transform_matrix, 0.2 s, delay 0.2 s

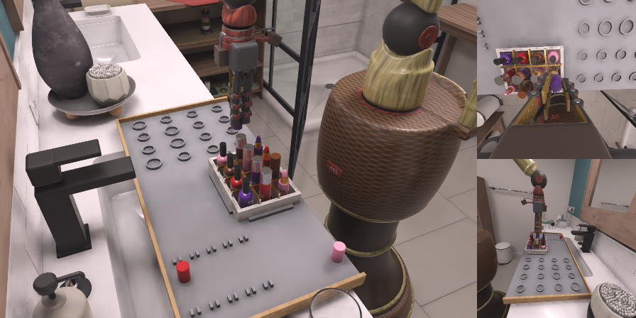R 487 -62 176, 1 -1 -100, -15 -99 0, 22. Base. Camera 874 585 648, -40 -67 -63, -86 52 0
matrix: 0.989 -0.148 0.010 0.487 -0.148 -0.989 -0.006 -0.062 0.011 0.004 -1.000 0.176; gripper: 0.022
base: 0.000 0.000 0.000

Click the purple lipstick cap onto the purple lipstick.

matrix: 0.989 -0.149 -0.003 0.437 -0.149 -0.989 -0.002 -0.047 -0.003 0.002 -1.000 0.153; gripper: 0.012
